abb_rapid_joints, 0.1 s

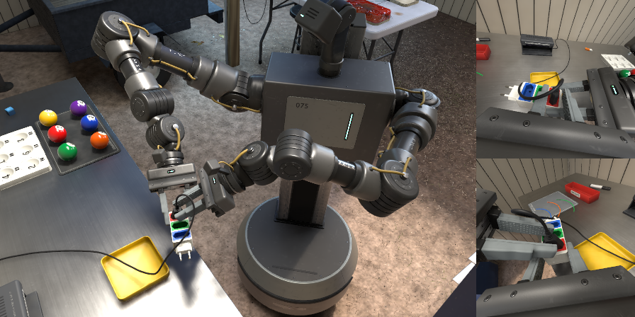R joints -18 123 17 135 -18 -17 -54, 530 -312 987, 78 35 -52, 41 -91 0, 41. L joints 93 -15 -64 75 -56 -23 -80, 532 -304 1023, 35 -79 -50, -91 -41 1, 28. Torso joints 550. Camera 1033 -77 1696, -71 -13 -69, -19 98 0
T_ROB_R: MoveAbsJ [-17.8,123.0,17.1,134.8,-17.7,-17.2,-54.0], vmax, fine, tool0;
T_ROB_R: g_MoveTo 41.2;
T_ROB_L: MoveAbsJ [93.2,-14.5,-63.7,74.8,-56.3,-23.1,-79.6], vmax, fine, tool0;
T_ROB_L: g_MoveTo 27.6;
Set_torso [549.8];

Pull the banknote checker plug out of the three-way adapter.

T_ROB_R: MoveAbsJ [-17.6,123.0,17.1,134.8,-17.8,-17.0,-54.0], vmax, fine, tool0;
T_ROB_R: g_MoveTo 31.4;
T_ROB_L: MoveAbsJ [93.3,-14.9,-63.8,74.2,-56.0,-23.1,-79.9], vmax, fine, tool0;
Set_torso [548.8];
